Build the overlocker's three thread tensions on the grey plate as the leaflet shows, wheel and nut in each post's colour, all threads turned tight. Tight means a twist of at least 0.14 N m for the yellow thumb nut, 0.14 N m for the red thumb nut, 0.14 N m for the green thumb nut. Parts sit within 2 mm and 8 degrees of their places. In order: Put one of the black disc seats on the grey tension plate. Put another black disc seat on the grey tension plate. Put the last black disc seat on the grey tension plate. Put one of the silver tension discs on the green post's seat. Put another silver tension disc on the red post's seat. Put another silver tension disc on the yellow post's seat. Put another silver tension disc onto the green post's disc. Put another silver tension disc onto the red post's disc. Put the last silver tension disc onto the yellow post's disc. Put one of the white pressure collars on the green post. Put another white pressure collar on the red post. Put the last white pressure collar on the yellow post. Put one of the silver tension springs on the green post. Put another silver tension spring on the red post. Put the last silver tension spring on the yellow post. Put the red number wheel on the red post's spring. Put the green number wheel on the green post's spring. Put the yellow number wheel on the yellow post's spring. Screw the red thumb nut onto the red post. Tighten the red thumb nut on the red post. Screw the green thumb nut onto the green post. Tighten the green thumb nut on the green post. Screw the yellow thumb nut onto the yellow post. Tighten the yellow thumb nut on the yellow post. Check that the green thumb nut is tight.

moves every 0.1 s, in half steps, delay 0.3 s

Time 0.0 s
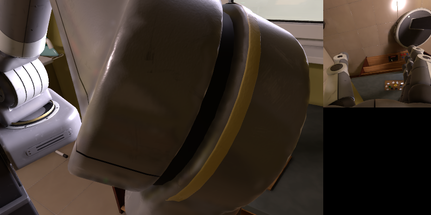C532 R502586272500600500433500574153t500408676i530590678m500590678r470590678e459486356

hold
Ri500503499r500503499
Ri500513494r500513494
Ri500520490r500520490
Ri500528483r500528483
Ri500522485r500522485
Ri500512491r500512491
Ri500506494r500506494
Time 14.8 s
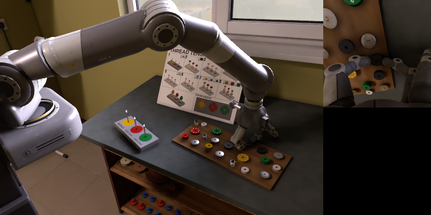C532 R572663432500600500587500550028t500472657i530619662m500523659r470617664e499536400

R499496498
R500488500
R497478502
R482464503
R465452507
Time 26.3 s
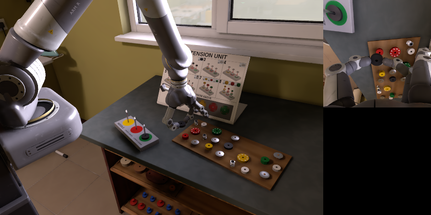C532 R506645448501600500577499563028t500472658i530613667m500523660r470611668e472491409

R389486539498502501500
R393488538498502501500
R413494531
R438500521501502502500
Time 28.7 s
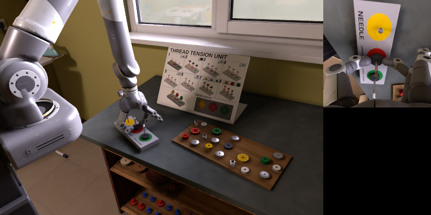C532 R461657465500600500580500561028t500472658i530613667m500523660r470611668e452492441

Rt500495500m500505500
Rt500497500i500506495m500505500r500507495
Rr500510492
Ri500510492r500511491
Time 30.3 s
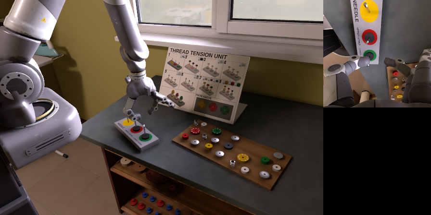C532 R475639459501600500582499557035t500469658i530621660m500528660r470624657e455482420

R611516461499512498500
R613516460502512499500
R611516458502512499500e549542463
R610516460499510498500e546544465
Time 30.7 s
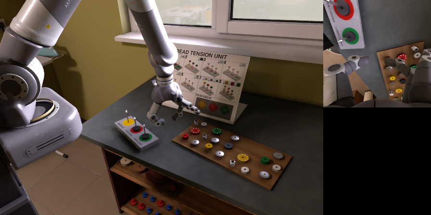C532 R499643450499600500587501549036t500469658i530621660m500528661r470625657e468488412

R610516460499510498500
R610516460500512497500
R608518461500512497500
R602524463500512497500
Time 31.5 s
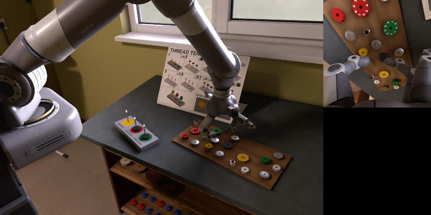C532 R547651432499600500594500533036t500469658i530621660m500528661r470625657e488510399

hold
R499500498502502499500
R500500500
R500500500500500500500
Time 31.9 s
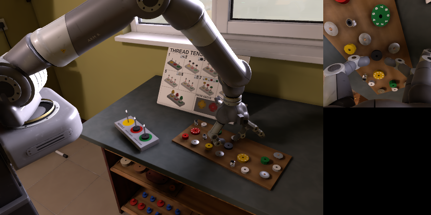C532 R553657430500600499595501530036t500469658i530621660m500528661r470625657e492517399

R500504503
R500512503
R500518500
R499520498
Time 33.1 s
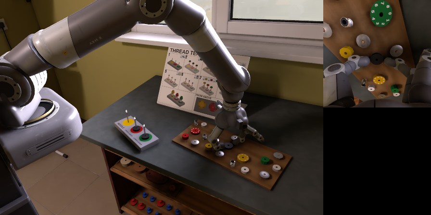C532 R553661430500600500595500530036t500469658i530621660m500528661r470625657e493520399

Rt500503500m500494500
Rt500499500m500498499
Rt500499499i500496504m500497498r500495504
Ri500493506r500493506
Rt500503499i500493506m500496499r500493506
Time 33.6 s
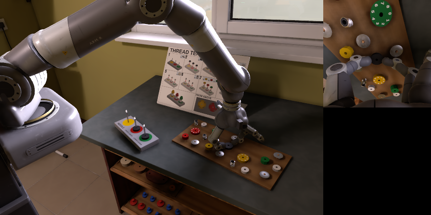C532 R553661430500600500595500530026t500474658i530625657m500522661r470625657e493520399

Rr500493506
Ri500496503r500493505
Rm500497499r500495503
R500498500t500502499i500497502
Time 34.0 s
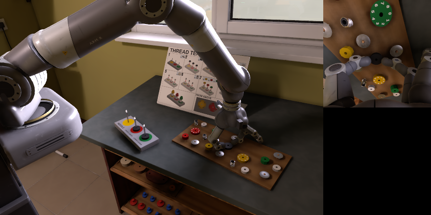C532 R553661430500600500595500530025t500473658i530619662m500521660r470619662e493520399

R500496500i500497502r500497502
R500490500
R498482501t500503499i500497502m500497499
R485470506500498500500
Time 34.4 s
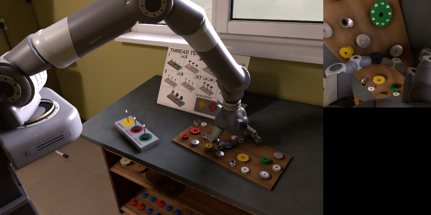C532 R553661430500600500595500530024t500474658i530615665m500521660r470613666e493520399

R466462515500496500500
R436464531500494500500
R408474544500492500500e466446518
R396482551500492500500
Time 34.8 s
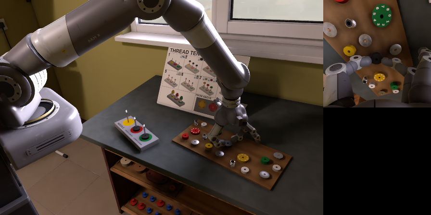C532 R552657430500600500595500530024t500474658i530612667m500521660r470610668e491516399

R395484550498492501500
R393482551500492503500
R393482551500490503500
R392484549500490500500
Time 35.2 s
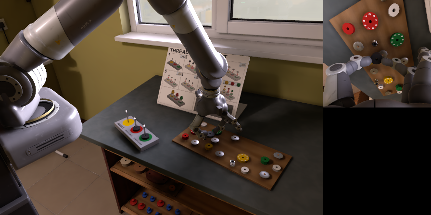C532 R534651439501600500593499535024t500474658i530611667m500521660r470610668e484504403

R393484551500492500500
R393482551500492503500
R393482551500490503500
R392484549500490503500
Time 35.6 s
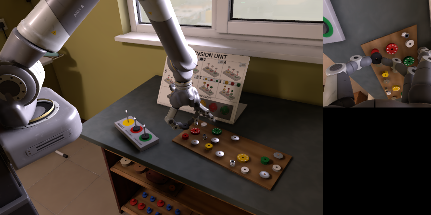C532 R510647451501600500591499542024t500474658i530611667m500521660r470610668e473494413

R393484551500492500500
R393482551500492500500e448478534
R393482551501490502500
R396484548500490503500
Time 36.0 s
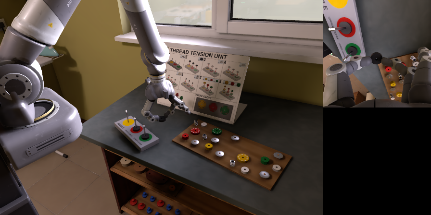C532 R487644462500600500588500548024t500474658i530611667m500521660r470610668e462488422

R398486547498492501500
R417492540500494500500
R440498527501494502500
R471502514
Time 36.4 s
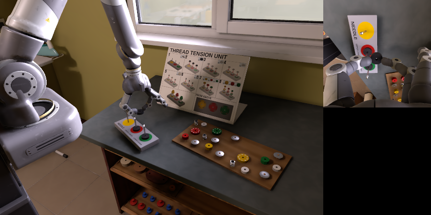C532 R463640473500600500584500554024t500474658i530611667m500521660r470610668e450483430

R491502504
hold
hold
hold
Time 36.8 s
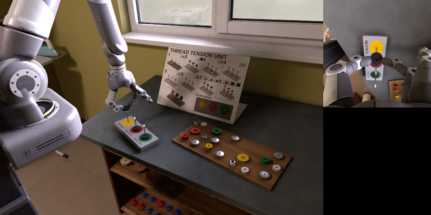C532 R450639480500600500582500557024t500474658i530611667m500521660r470610668e442482435

hold
hold
R501502502
R501506502
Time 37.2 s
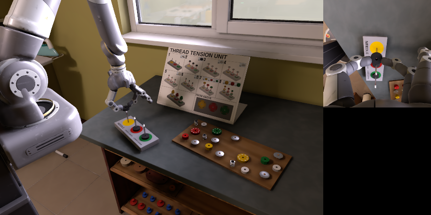C532 R450639480500600500582500557024t500474658i530611667m500521660r470610668e443482435

R500508500
R499510498
R499514498
R499526498
R500538500
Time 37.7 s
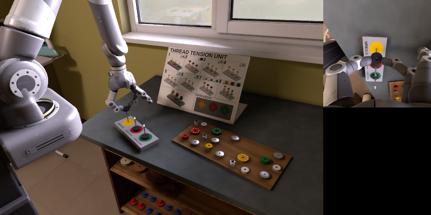C532 R450640480500600500582500557024t500474658i530611667m500521660r470610668e443483436

R500548500
R500554500
R502546499
R502532499t500502499m500498499
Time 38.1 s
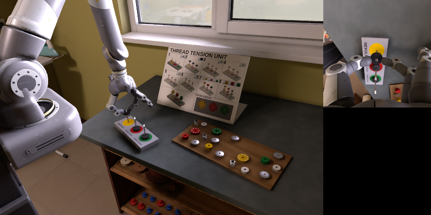C532 R450646480500600500582500557024t500474658i530611667m500521660r470610668e444486440

R500518500t500501500m500499500
Rt500499500m500501500
Rt500497500m500502500
R499500498t500496500m500504500
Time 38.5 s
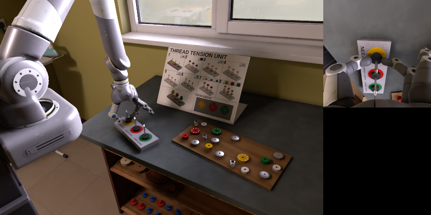C532 R450656480500600500582500557024t500474658i530611667m500521661r470610668e446493448

Rt500494500i500504497m500508500r500505497
Rt500497500i500509494r500509493
Ri500510492r500510492
Ri500508493r500509493
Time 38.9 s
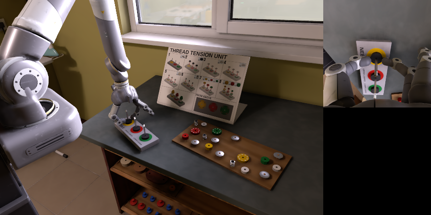C532 R450657480500600500582500557027t500472658i530611667m500523661r470610668e445494448

Ri500505495r500506495
R500496500i500504497r500503497
R500488500t500499500r500501499
R504466499
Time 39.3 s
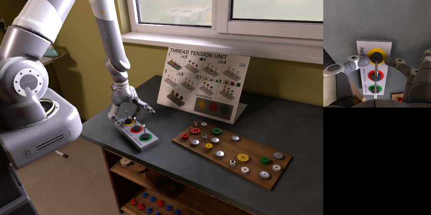C532 R450657480500600500582500557037t500469658i530621660m500529661r470621660e445494449

R512446496r500503497
R542436486r500504496
R576438475
R602460466r500503497e552486426
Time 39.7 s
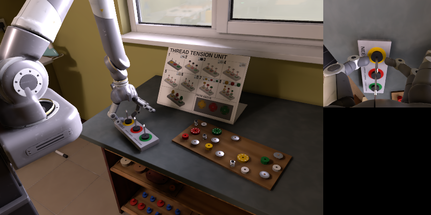C532 R450653480500600500582500557038t500469658i530625657m500529661r470621660e445491446

R615486460e563506440
R620500460e563516450
R620504460r500503497e558520454
R619502458e555522456
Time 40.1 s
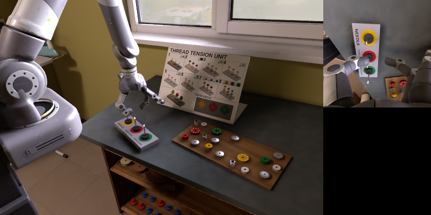C532 R465641475500600500582500557038t500468658i530625657m500529661r470621660e451484431

R617502459r500503497e550524457
R618502461r500503497e549526458
R618502461r500506494e547530462
R620500460e545532463
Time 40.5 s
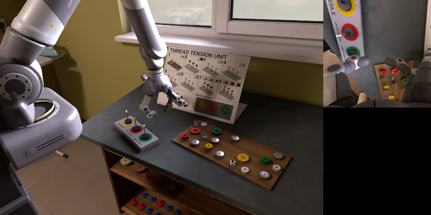C532 R491641465499600500582501557038t500468658i530625657m500529661r470619662e464489420

R620502460e543536465
R618502461e543540467
R617502459e541544471
R617502459e541550474
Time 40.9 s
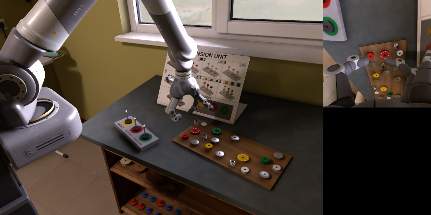C532 R517641456499600500582501557038t500468658i530625657m500529661r470618663e475495410

R615506460e540556477
R606530465
R588558471
R554568482
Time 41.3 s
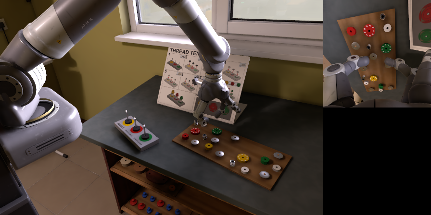C532 R543642447499600500582501557038t500468658i530625657m500529661r470619662e485506404

R522558493
R503534500
hold
hold
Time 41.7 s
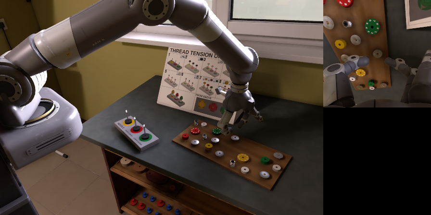C532 R562652440498600500582501557038t500468658i530625657m500529661r470619662e494523402

hold
R500510500
R500518500
R500524500
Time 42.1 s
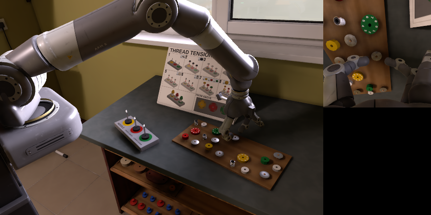C532 R562656440500600500582500557038t500468658i530625657m500529661r470619662e495526402

R498522501
R498518501
R501512502
hold
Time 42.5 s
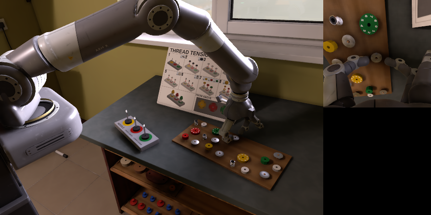C532 R562660440500600500582500557038t500468658i530625657m500529661r470619662e496528403

Rm500501500
Rt500505500m500496500
Rm500495500
Rt500505500
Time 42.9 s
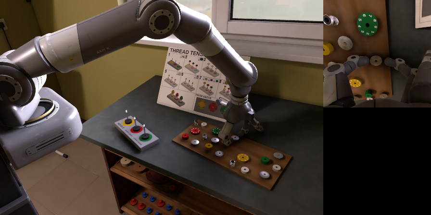C532 R562662440500600500582500557038t500468658i530625657m500529660r470619662e496530403

Rt500504500m500495500
Rt500498500m500495500
Rm500495500
Rt500500499m500499499
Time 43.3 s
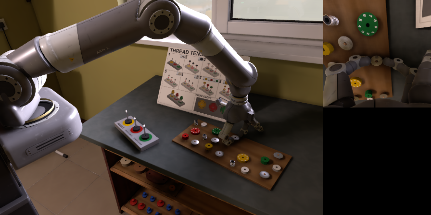C532 R562662440500600500582500557029t500472658i530625657m500525660r470619662e496530403

Rt500502499i500497503m500499499r500503498
Rt500504499i500495504m500498499r500501499
Ri500494505r500499501
Ri500495504
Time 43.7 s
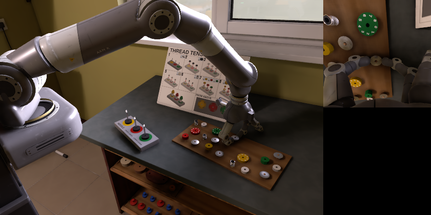C532 R562662440500600500582500557027t500471658i530625657m500522660r470619662e496530403

Ri500494504r500496503
Ri500495504r500498502
Ri500495504
R500498500i500496503r500498501
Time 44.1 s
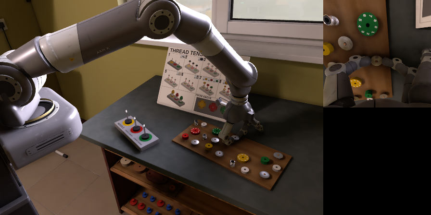C532 R562663440500600500582500557026t500473658i530618663m500522660r470619662e496530403

R500496500i500498501r500499501
R500494500r500498501
R500490500i500499500r500498502
R500486500r500499501
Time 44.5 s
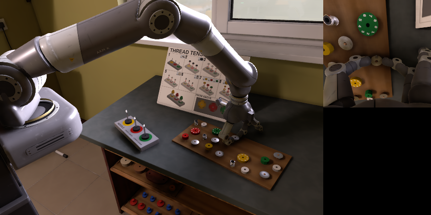C532 R562662440500600500582500557026t500473658i530612667m500522660r470615665e496530403

R497482500r500498501
R480468500r500501499
R455454504
R420456507r500499501
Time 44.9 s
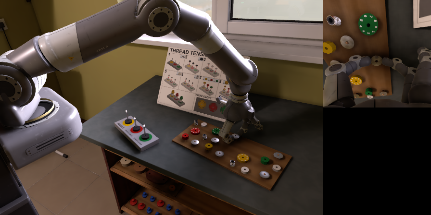C532 R562660440500600500582500557026t500473658i530610668m500522660r470615665e496528403

R391470512
R378476512r500498501e454422502
R376476511r500501499e451428505
R376476511e448434511
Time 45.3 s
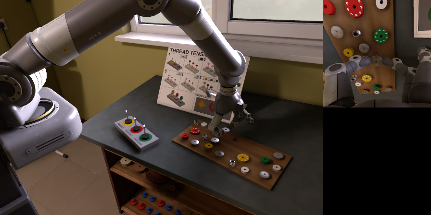C532 R549652442500600500582499557026t500473658i530610668m500522660r470614666e491516402

R376476511r500498501e448438517
R376476511e446442518
R376478511
R376478511
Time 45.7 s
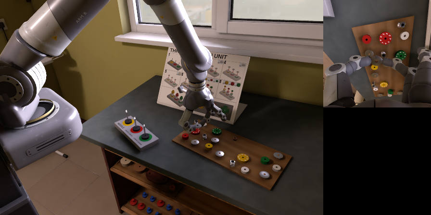C532 R522646444501600500582499557026t500473658i530610668m500522660r470614666e480499404

R377476513
R378478512
R386484511
R416504508
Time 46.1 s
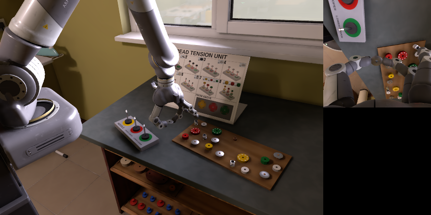C532 R495641447501600500582499557026t500473658i530610668m500522660r470610668e466487409

R451522505
R478522501
hold
hold
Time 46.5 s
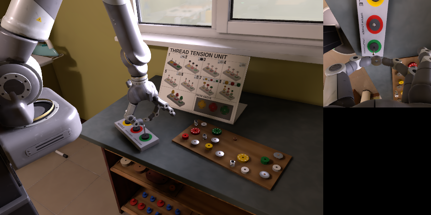C532 R473640449501600500582499557026t500473658i530610668m500522660r470610668e454479416

hold
hold
hold
R500502500
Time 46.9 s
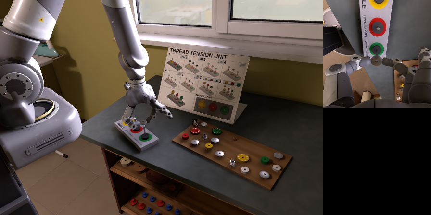C532 R471642449500600500582500557026t500473658i530610668m500522660r470610668e454481418

R500506500
R500510500
R500510500
R500510500
R502514499
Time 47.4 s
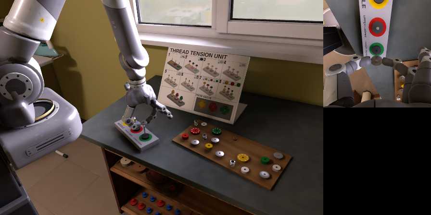C532 R472643449500600500582500557026t500473658i530610668m500522660r470610668e455481419

R500530500
R500548500
R500552500
R500544500t500501500
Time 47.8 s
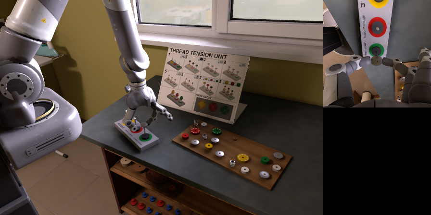C532 R472645449500600500582500557026t500473658i530610668m500522660r470610668e456483421

R500524500m500499500
R500508500t500499500m500501500
Rt500498500m500502500
Rt500496500m500504500
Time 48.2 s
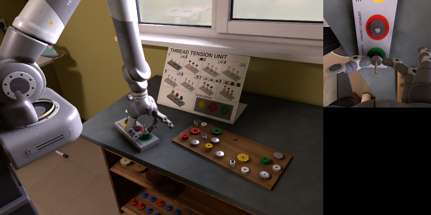C532 R472656449500600500582500557026t500473658i530610668m500522660r470610668e460490429

Rt500495500m500505500
Rt500497500i500504497m500505500r500504497
Rt500499500i500509494r500509494
Ri500510493r500511492
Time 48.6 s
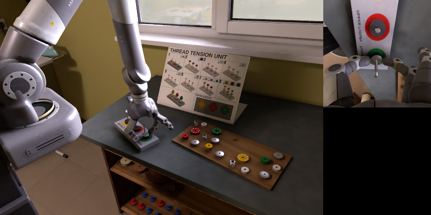C532 R472657450500600500582500557030t500471658i530610668m500524660r470610668e460491430

R500496500i500509493r500509493
R500488500i500506495m500501500r500505496
R503468498r500504496
R511450494r500503497
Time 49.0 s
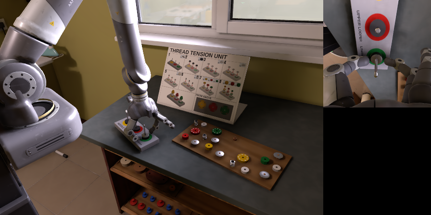C532 R472657450500600500582500557037t500468658i530618662m500528660r470619662e460491431

R538444484500498500500i500501499
R568450471500496500500i500501499
R592476463500494500500e541502421
R603504457500494500500e556524435
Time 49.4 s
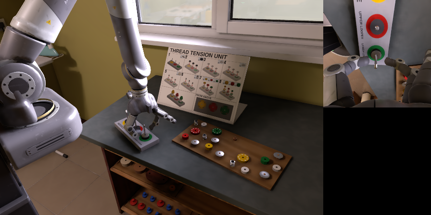C532 R473650449500600500582500557038t500468658i530624658m500529660r470624658e458486424

R605520456500494500500e560536447
R605522456500492500500e557540452
R605520456500492500500
R605520456500492500500
